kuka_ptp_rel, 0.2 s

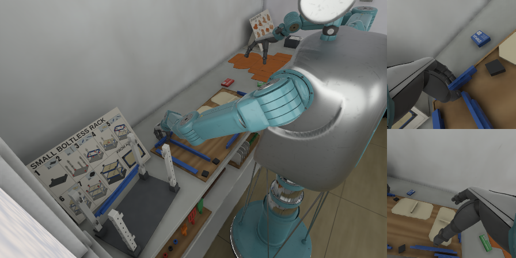R joints 57 91 -54 133 68 -50 67, 412 -301 354, 8 39 -92, 99 -15 2, 96, tips 15 -12 123, 21 106 124, 4 106 125. L joints 55 15 -74 41 29 -38 54, 620 200 26, 0 0 -100, -99 -11 0, 29, tips 15 -25 124, 21 -69 126, 4 -69 126. Torso joints 407. Base. Camera -129 685 835, 55 -52 -65, -72 -69 -6

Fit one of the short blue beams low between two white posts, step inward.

L: GRIP(18.9)
L: SET_thumb({thumb_x -0.3, thumb_y -8.6, thumb_z 0.0})
L: SET_index({index_x 0.4, index_y 9.7, index_z 0.8})
L: SET_middle({middle_x 0.0, middle_y 9.6, middle_z 0.7})
